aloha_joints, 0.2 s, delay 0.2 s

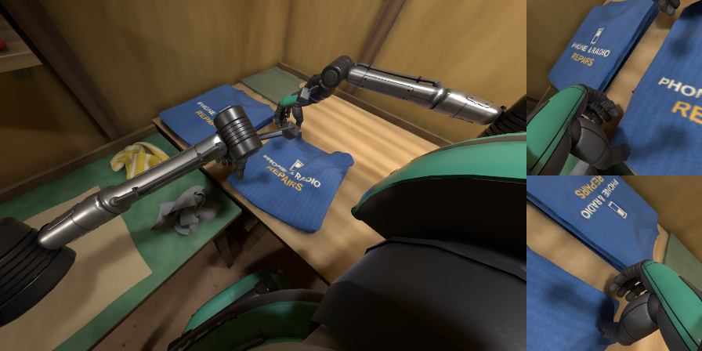R joints 48 87 -45 109 82 -53 6, 489 -389 871, -9 -4 -99, 96 28 -10, 43, tips 15 18 124, 21 76 125, 4 76 125, -13 77 122, -28 79 109. L joints 70 -1 -77 101 28 -100 74, 413 -162 868, -5 1 -100, -98 19 6, 43, tips 15 -18 125, 21 -76 125, 4 -76 125, -12 -77 121, -27 -79 110. Torso joints 208. Base. Head -32 46. Camera 139 -42 1246, 47 -36 -81, -52 -85 9
[1.228, -0.010, -1.337, 1.754, 0.494, -1.745, 1.295, 0.45, 0.015, -0.018, 0.125, 0.021, -0.076, 0.125, 0.004, -0.076, 0.125, -0.012, -0.077, 0.121, -0.027, -0.079, 0.110, 0.844, 1.524, -0.788, 1.897, 1.439, -0.933, 0.097, 0.45, 0.015, 0.018, 0.124, 0.021, 0.076, 0.125, 0.004, 0.076, 0.125, -0.013, 0.077, 0.122, -0.028, 0.079, 0.109, 0.208, 0.000, 0.000, 0.000, -0.550, 0.798]

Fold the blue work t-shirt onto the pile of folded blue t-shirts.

[1.204, -0.001, -1.361, 1.746, 0.470, -1.717, 1.302, 0.45, 0.015, -0.018, 0.125, 0.021, -0.076, 0.126, 0.004, -0.075, 0.125, -0.012, -0.077, 0.121, -0.028, -0.080, 0.109, 0.820, 1.512, -0.806, 1.885, 1.416, -0.897, 0.099, 0.46, 0.015, 0.018, 0.124, 0.021, 0.076, 0.125, 0.004, 0.076, 0.125, -0.013, 0.077, 0.122, -0.028, 0.079, 0.109, 0.208, 0.000, 0.000, 0.000, -0.549, 0.798]
